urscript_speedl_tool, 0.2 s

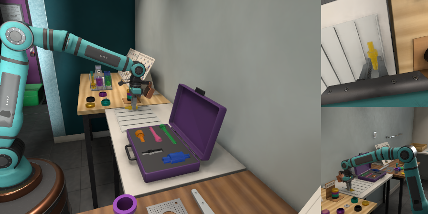R -147 425 1083, -10 99 -3, -34 0 94, 18. Camera 452, 1 37 93, 100 -4 0

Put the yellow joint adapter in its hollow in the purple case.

speedl(in_tool([0.010, -0.006, -0.063, 0.00, 0.00, 0.00]), a=5)
rq_move(228)
